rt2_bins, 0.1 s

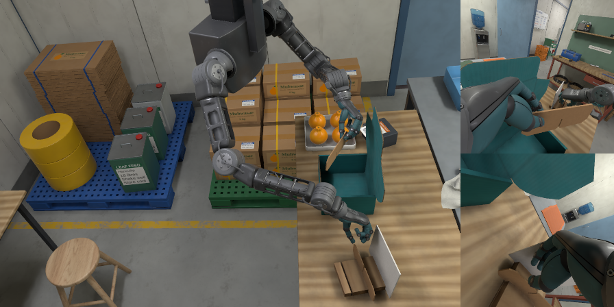R 675 -404 975, 26 -33 -91, 79 61 0, 18, tips 15 30 124, 24 64 125, 7 63 125, -10 40 66. L 515 -121 1167, -6 -70 -71, -100 8 0, 0, tips 15 -40 125, 23 -55 125, 6 -54 125, -10 -42 57. Base. Camera 860 -1213 2227, -46 55 -69, 85 51 -15

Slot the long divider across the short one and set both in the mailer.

0 130 124 120 129 126 129 207 128 128 128 128 128 128 128 128 128 128 128 128 128 128 128 128 128 128 254 128 128 128 128 128 128 128 128 128 128 128 128 128 128 128
